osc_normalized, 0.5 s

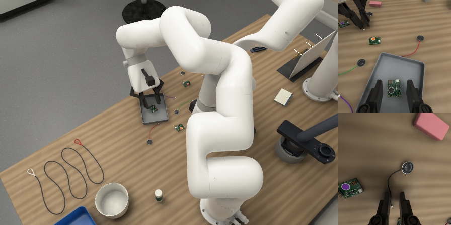R 279 184 830, 2 18 -98, 8 98 18, 16. L 494 209 841, -67 24 -70, 34 94 0, 40. Camera 17 617 1696, 38 -41 -83, -72 -69 1

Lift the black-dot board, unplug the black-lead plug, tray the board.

[-0.007, -0.225, 0.256, 0.000, 0.000, 0.000, 0.64, 0.166, -0.060, 0.450, 0.000, 0.000, 0.000, 0.10]
